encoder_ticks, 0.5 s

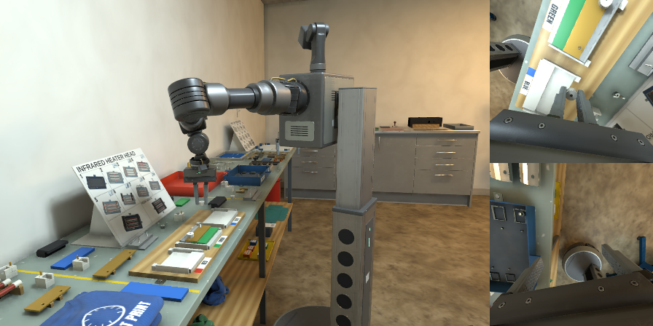R joints 112 65 -127 118 -70 0 9, 411 -444 148, 0 0 -100, -75 -66 0, 110. L joints 101 81 -121 135 -74 -13 88, 295 449 108, 0 -1 -100, 81 58 0, 20. Torso joints 836. Base. Camera -497 1322 461, 56 -81 -18, -83 -56 -2
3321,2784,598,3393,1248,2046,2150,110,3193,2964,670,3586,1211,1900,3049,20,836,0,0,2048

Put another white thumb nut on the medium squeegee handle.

3320,2782,598,3391,1248,2047,2150,110,3159,3122,665,3516,1237,1872,3184,12,836,0,0,2048
